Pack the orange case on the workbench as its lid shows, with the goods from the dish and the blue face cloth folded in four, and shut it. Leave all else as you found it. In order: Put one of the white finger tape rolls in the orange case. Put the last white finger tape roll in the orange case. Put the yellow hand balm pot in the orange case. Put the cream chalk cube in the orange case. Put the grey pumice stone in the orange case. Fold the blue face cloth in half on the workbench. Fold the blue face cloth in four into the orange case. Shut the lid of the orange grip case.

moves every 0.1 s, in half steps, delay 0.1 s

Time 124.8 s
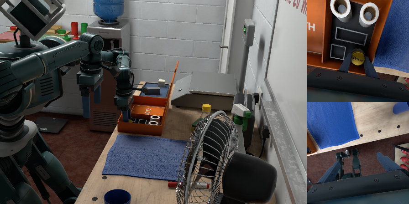C522 R454625536501600499485500401110e405584481 L479676619511599498486499401037e464627695

hold
L500500500
L500496500
L500476500
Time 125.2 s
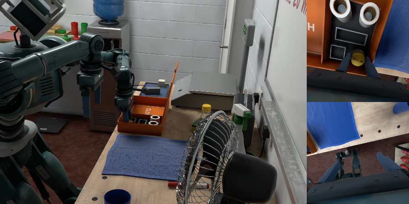C522 R454625536501600499485500401110e405584481 L479677619511599498486499401042e464627695

L501454504
L507440524
L514440550
L522462578
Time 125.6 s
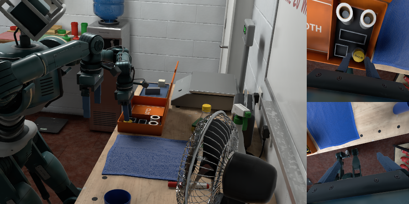C522 R454625536501600500485500401110e405584481 L479669621511599498486499401042e463623696

L528488598502500498508e449486575
L532500609e438490579
L530500609e433492576
L530500607
